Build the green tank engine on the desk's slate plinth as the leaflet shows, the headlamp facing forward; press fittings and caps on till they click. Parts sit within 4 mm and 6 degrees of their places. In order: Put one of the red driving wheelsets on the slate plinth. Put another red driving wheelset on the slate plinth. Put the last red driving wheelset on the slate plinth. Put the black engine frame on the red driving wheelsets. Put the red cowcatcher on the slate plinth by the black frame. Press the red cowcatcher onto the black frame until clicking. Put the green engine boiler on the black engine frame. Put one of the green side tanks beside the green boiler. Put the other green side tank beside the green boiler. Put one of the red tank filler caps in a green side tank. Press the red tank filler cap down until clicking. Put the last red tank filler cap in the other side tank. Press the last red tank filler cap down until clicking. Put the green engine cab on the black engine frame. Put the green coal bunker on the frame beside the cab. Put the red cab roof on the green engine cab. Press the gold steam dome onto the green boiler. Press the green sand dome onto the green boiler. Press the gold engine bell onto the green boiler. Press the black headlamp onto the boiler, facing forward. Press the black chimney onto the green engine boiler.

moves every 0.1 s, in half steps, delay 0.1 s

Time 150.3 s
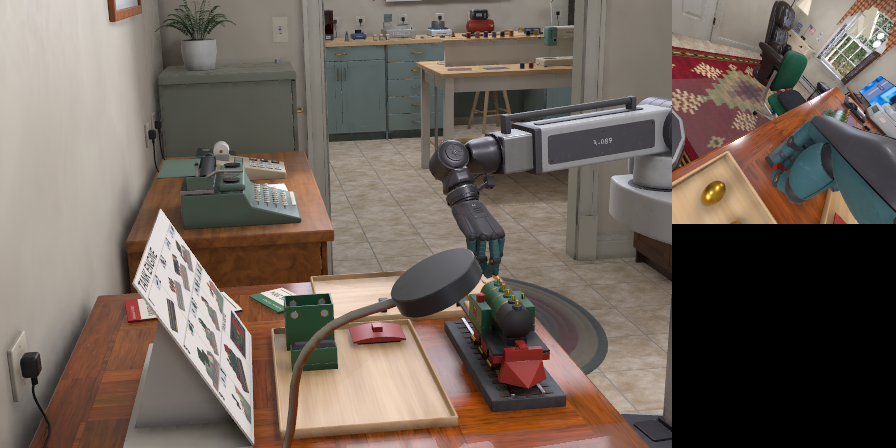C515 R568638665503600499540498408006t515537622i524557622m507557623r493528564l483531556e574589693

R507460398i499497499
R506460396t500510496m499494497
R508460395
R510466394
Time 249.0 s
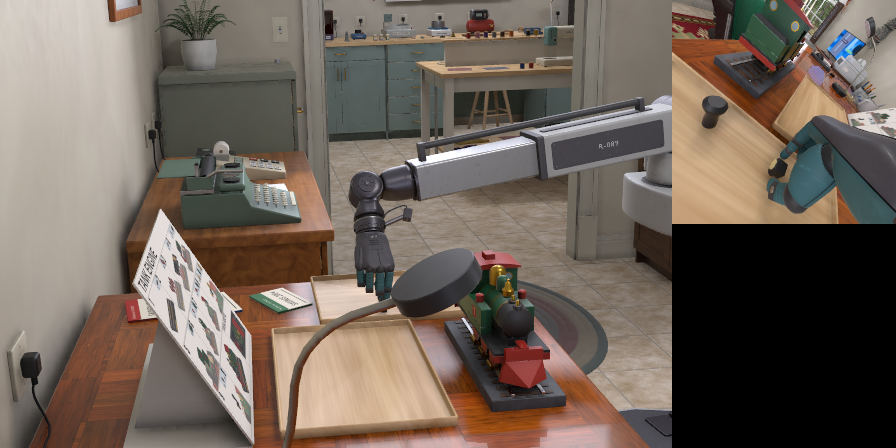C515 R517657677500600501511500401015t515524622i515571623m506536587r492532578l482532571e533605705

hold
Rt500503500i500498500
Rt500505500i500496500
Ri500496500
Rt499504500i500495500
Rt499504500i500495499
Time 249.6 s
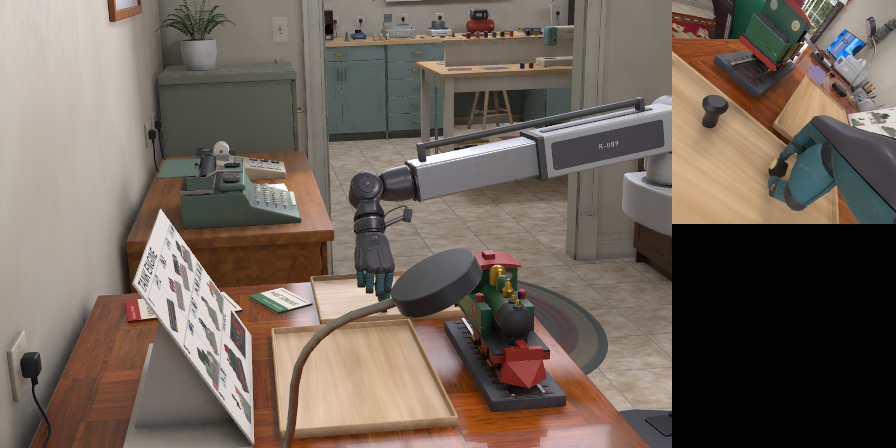C515 R517657677500600501511501401009t515528622i515568623m506536586r492532578l482532571e533605705

Rt500504500i501495499
Rt500504500
Rt500504500i500501500
Rt501503499i500503501l501500500
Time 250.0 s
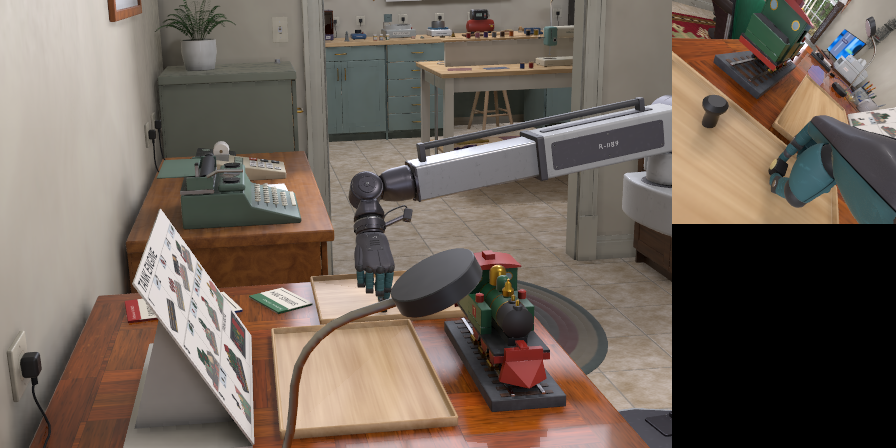C515 R517657677500600501511501401003t515531622i516563622m506536586r492532578l482532571e533605705

Rt501508497i500496499m500499497r500499497l501500497
Rt502512495i502488497m500498496r500499496l502499496
Rt501512495m500498496r500499496
R498496496m501498496r500499496l502499496
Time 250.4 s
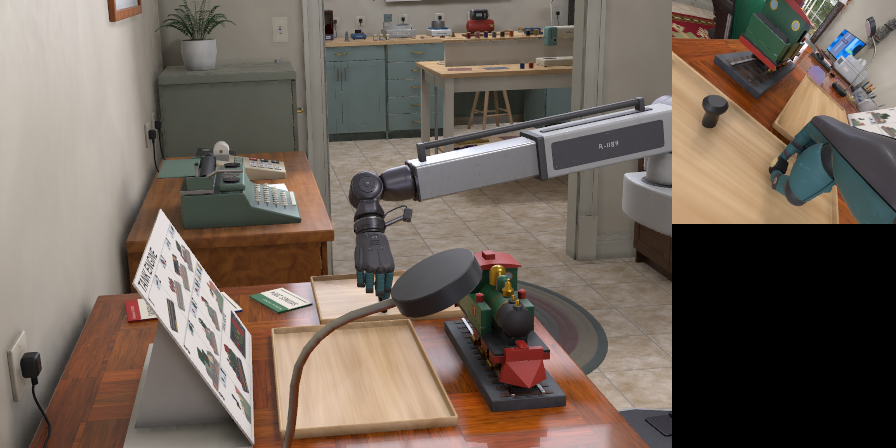C515 R517657677500600501511501401000t515535621i516564622m506536585r492531577l482532569e533605705

R498482496m501498496r500499496l501499496
R499474498i501488497m500499496r500499496l501499496
R499472498m500499496r500499496l501500496
R497480499m500499496r500499496l501500497
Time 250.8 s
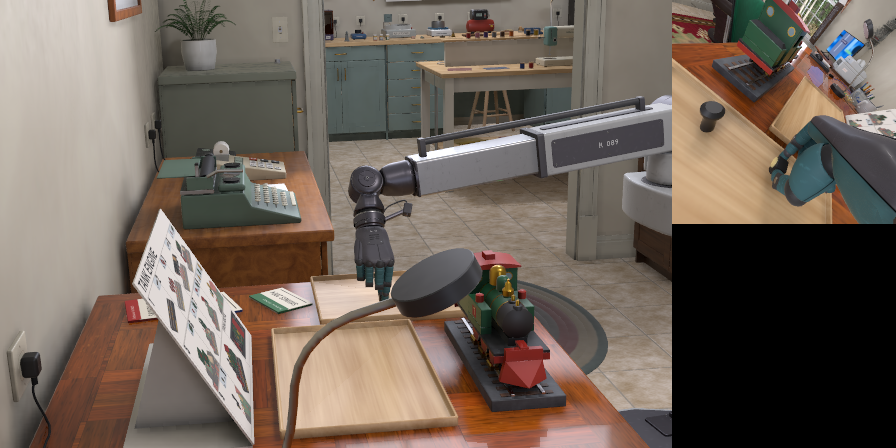C515 R517654677500600501511501401000t515536621i516564622m507533579r492530572l483530563e533602704

R497492499m500499496r500499496l501500497
Rm500499496r500499496
hold
Rm500500497r500500496l500501499
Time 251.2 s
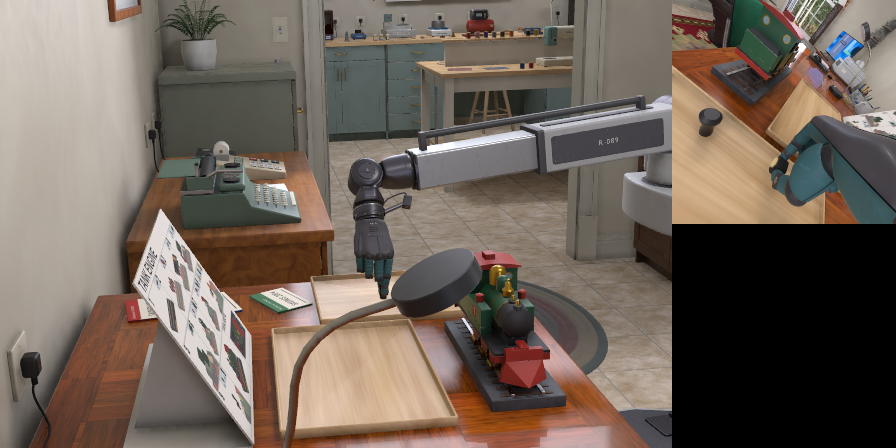C515 R516650677500600501511501401000t515536621i516564622m507532574r492528567l484530559e533599705

R504496489498504501500
R511484477498512501500
R522468460500520500500m500501497r499500497l500501500
R531454442500528500500
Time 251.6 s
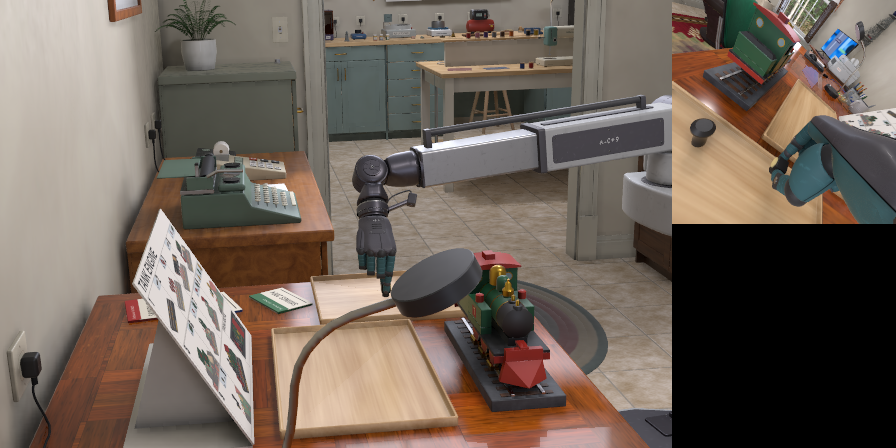C515 R518648674500600500506500400000t515536621i516564622m507532572r492529565l483531557e535598703

R537442430500534500500
R539436427500536500500
R541436426500536500500
R541438426500538500500
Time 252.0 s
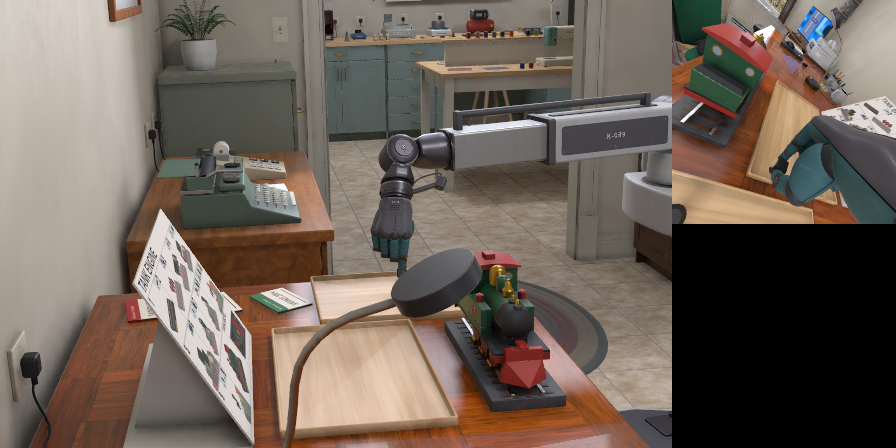C515 R526634660500600500481500402000t515536621i516564622m507533570r492529564l483531557e549587692

R541438426498538501500
R541436426498536501500
R541438426500536500500
R540440424500536500500
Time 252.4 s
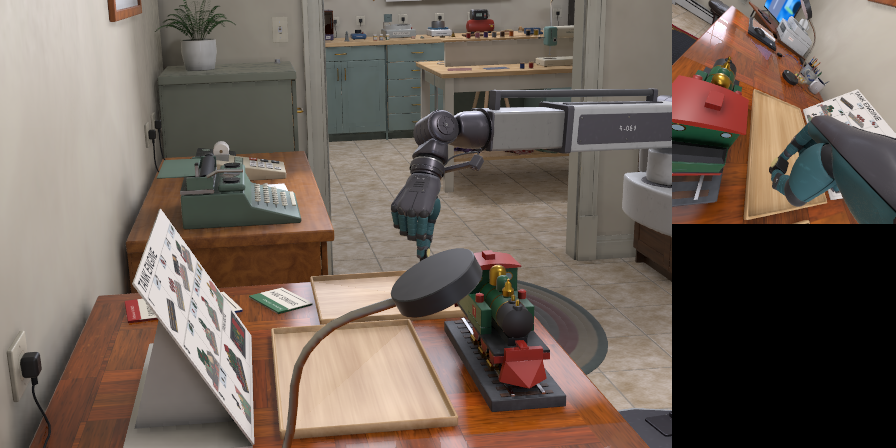C515 R534621646499600500458500409000t515536621i516564622m507533570r492529564l483531557e564575679

R540450424498538501500
R540470424498538501500
R542486423500536500500
R540496424500536500500
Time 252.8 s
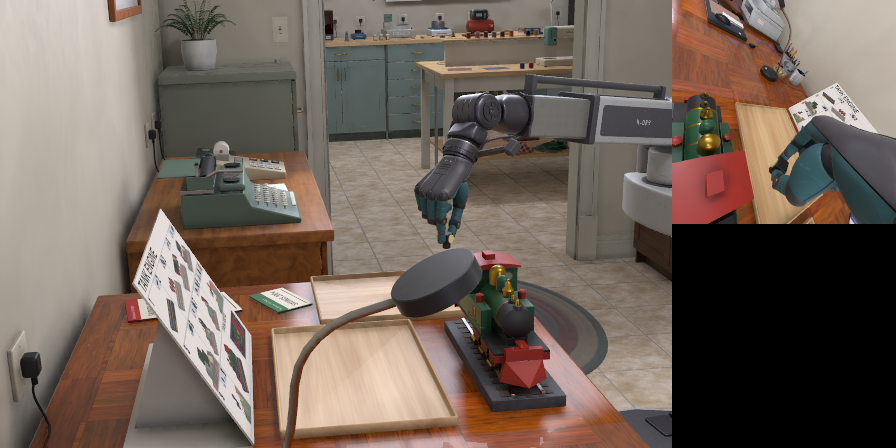C515 R543610631499600500434499425000t515536621i516564622m507533570r492529564l483531557e578566663

R540500424500538500500
R540502424500538500500
R542502423500538500500
R542504423500536500500
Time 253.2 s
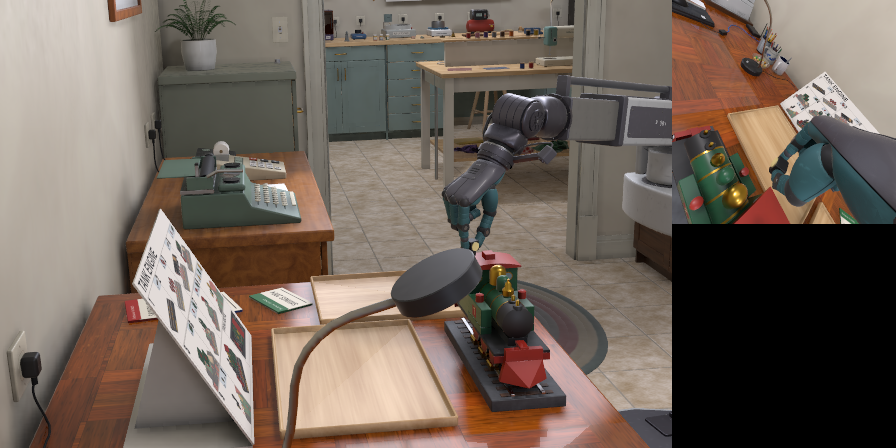C515 R553609613499600501414499448000t515536621i516564622m507533570r492529564l483531557e590565645

R540508424500536500500
R540512424500538500500
R538520429500536500500
R534530438500530500500
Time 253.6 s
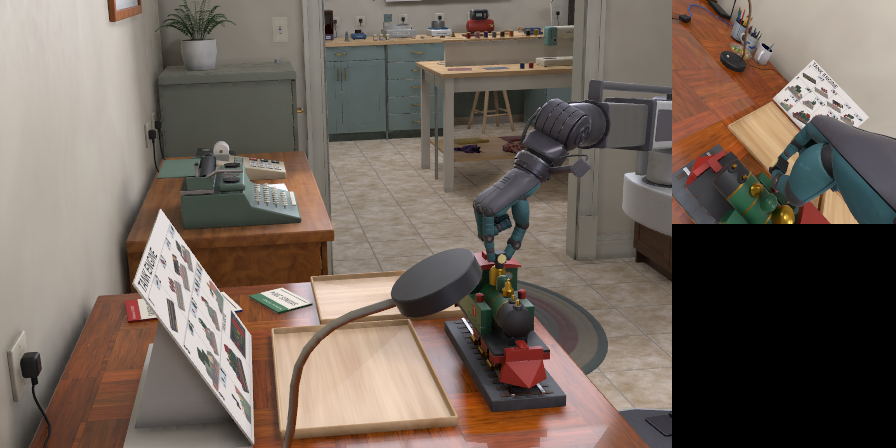C515 R562610597499600501403499474000t515536621i516564622m507533570r492529564l483531557e601566625

R523538453500522500500
R513538471500512500500
R506530486500506500500
R501516493
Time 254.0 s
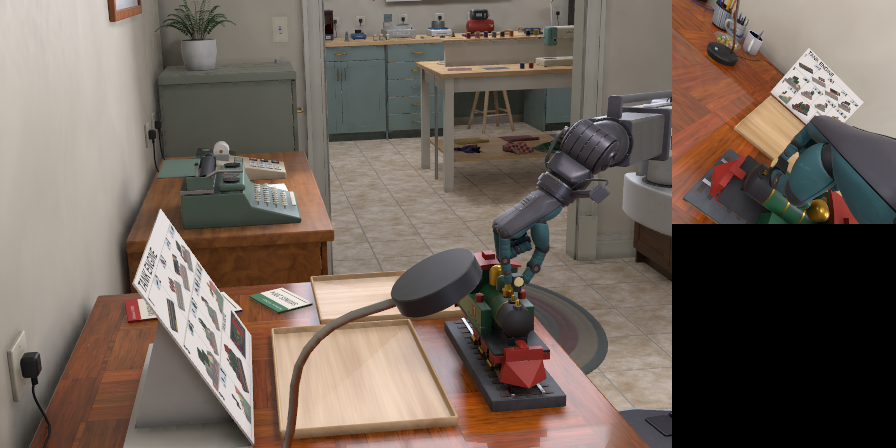C515 R566616589499600501401499487000t515536621i516564622m507533570r492529564l483531557e607571612

hold
hold
R499504498t501510497
R499506498502504499500
R499508498504512498500
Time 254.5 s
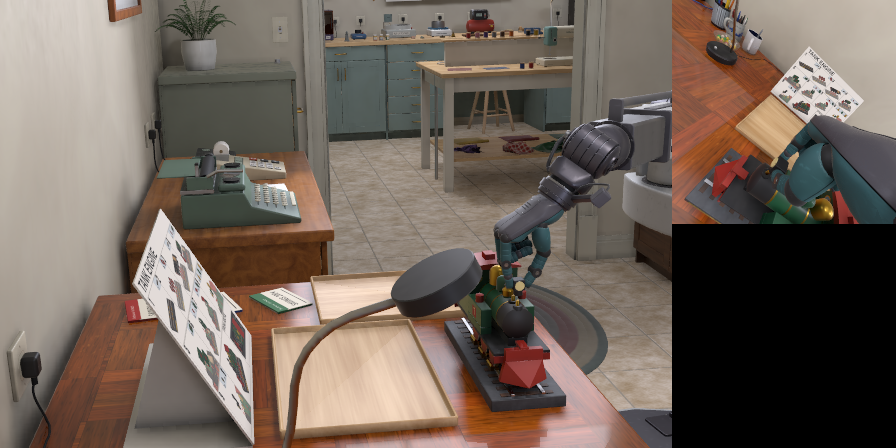C515 R567618588499600501401499489000t515535621i516564622m507533570r492529564l483531557e607573612

R499510498504514498500
R499512498
R499514498
R499512498
